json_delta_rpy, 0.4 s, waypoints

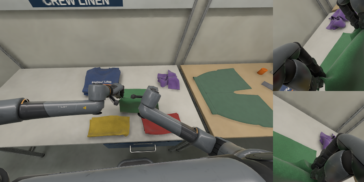R 500 -122 976, 11 -3 -99, 92 -36 11, 0, tips 18 36 123, 24 51 125, 6 53 126, -13 48 121. L 509 62 997, 9 -5 -99, -84 53 -10, 0, tips 12 -40 123, 24 -51 125, 6 -56 127, -13 -48 122. Base. Head -5 52. Camera 124 -6 1536, 61 -5 -79, -9 -100 0

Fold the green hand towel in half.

{"right": {"position": {"x": 23.7, "y": -5.5, "z": -9.4}, "rotation": {"roll": 0.5, "pitch": 1.3, "yaw": -1.4}, "thumb": {"thumb_x": 5.1, "thumb_y": 40.4, "thumb_z": -22.3}, "index": {"index_x": -1.9, "index_y": -26.8, "index_z": -13.7}, "middle": {"middle_x": 0.0, "middle_y": -15.8, "middle_z": -8.8}, "ring": {"ring_x": -0.2, "ring_y": 0.0, "ring_z": -0.1}}, "left": {"position": {"x": 30.2, "y": -4.6, "z": -10.8}, "rotation": {"roll": 0.5, "pitch": 0.8, "yaw": -0.9}, "thumb": {"thumb_x": 10.8, "thumb_y": -39.8, "thumb_z": -22.7}, "index": {"index_x": -1.9, "index_y": 26.1, "index_z": -13.7}, "middle": {"middle_x": 0.0, "middle_y": 17.3, "middle_z": -9.0}, "ring": {"ring_x": -0.5, "ring_y": -0.1, "ring_z": -0.6}}, "base": {"forward": 0.2, "left": 0.0, "turn_left": 0.0}}
